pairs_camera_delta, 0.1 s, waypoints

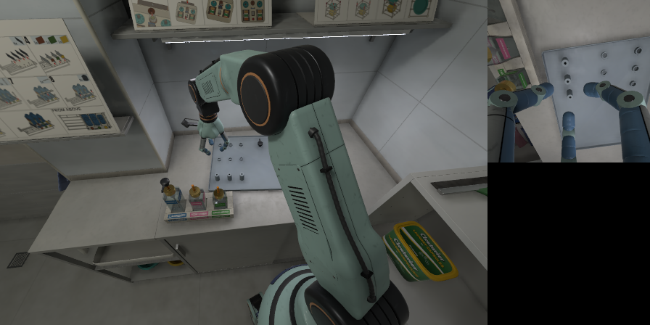R -121 -60 733, -2 61 79, 58 -64 51, 45, tips 0 -31 146, 26 15 146, -26 15 146. Base. Camera 1562, 0 -65 -76

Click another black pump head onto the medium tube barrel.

position x=+80 y=-37 z=+84 rotation rx=+2.6 ry=-6.6 rz=-6.0 grip=+1 thumb thumb_x=+0 thumb_y=+0 thumb_z=+0 index index_x=+0 index_y=+0 index_z=+0 middle middle_x=+0 middle_y=+0 middle_z=+0 | base forward=+0 left=+0 turn_left=+0.0
